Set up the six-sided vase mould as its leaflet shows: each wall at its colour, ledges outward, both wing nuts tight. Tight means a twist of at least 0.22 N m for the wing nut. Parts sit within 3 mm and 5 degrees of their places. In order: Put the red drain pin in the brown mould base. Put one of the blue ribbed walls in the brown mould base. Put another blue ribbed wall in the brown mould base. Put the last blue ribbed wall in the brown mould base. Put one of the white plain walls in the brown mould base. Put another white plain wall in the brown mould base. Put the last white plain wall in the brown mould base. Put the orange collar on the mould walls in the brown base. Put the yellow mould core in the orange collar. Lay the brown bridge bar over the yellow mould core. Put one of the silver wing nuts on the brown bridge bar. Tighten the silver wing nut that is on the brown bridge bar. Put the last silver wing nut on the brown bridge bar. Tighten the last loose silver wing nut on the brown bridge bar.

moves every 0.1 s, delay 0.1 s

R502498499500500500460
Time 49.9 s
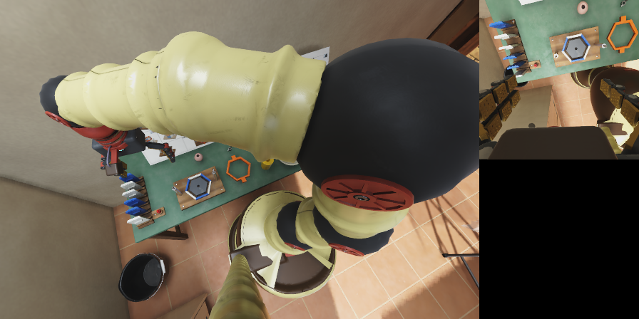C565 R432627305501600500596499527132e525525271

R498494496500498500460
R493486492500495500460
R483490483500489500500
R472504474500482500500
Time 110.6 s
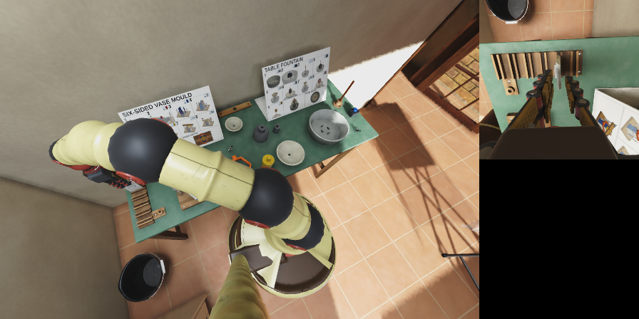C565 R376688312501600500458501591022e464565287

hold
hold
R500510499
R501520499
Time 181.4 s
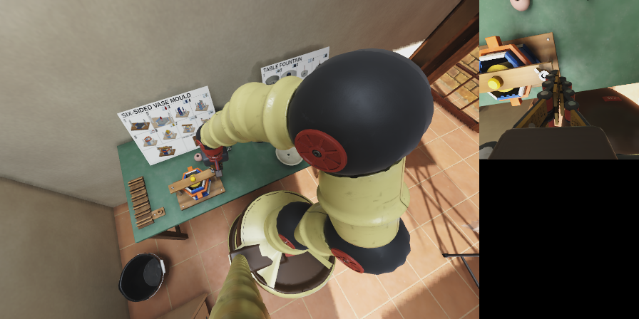C565 R479682321500600501595500530000e528531277

R482499480
R469499494
R466499508
R474499520
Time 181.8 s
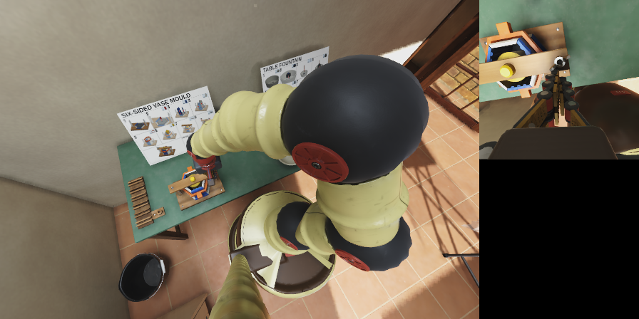C565 R469683318501600500595499530000e522533279

R485499525
R497498528
R503497530
R516498530
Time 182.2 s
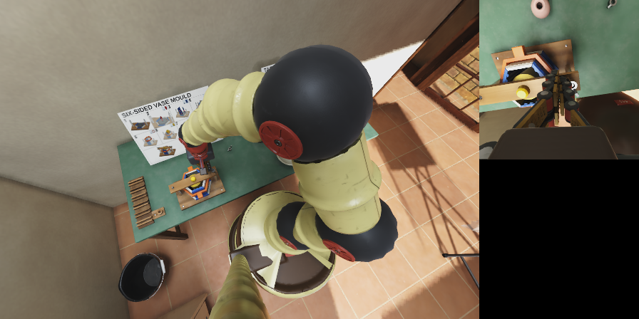C565 R465683328500600499595500530000e518534285

R527499524
R531499508
R526498490
R518498474
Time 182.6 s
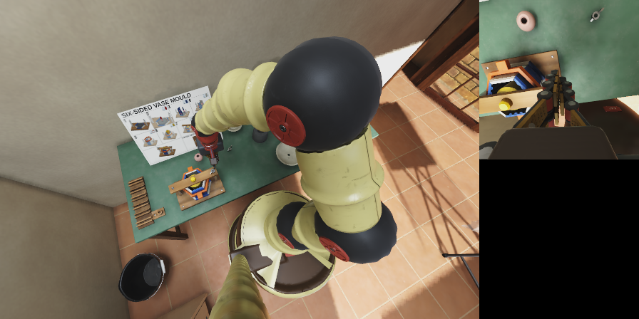C565 R475683333499600499595501530000e523533284

R511499466
R507499466
R504498471
R502493483
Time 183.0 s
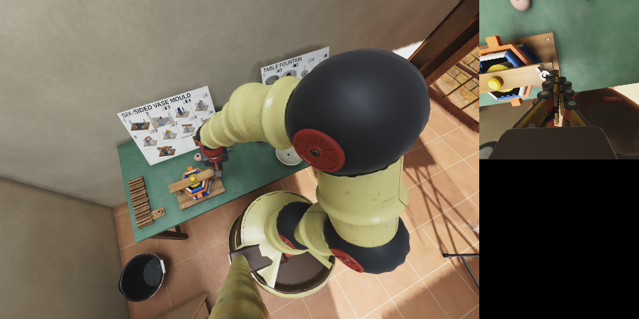C565 R478683321500600501595500530000e527532278

R500489494499500500532
R493488505
R487491511
R485494513
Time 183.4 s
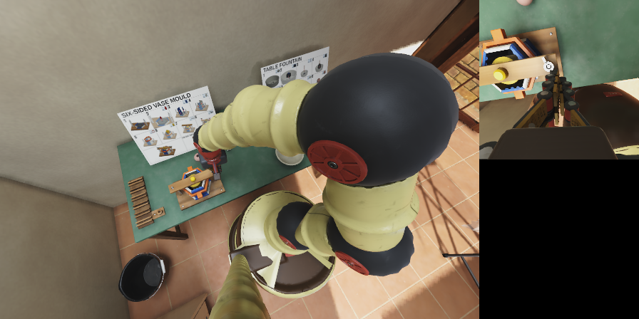C565 R475679322500600500595500530000e527531277

R486496511
R493497506
hold
R502498499
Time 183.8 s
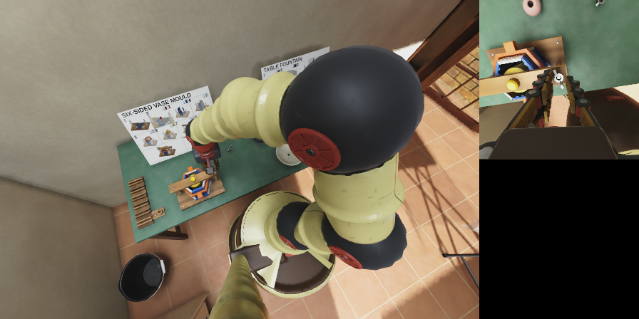C565 R472678324500600500595500530032e525531279

hold
hold
hold
R501501499500491500500
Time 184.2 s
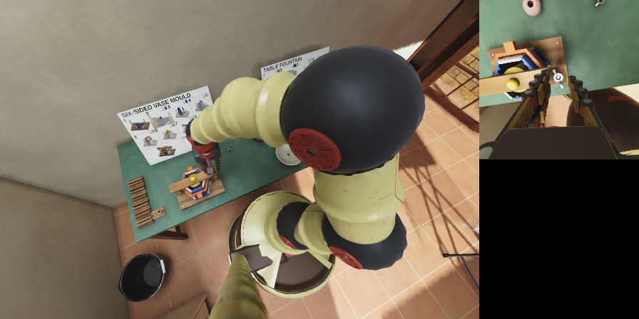C565 R471679325500600500595500530032e525531279

R501505498500483500500
R501512498500485500500
R501517499501493500475
R501513500
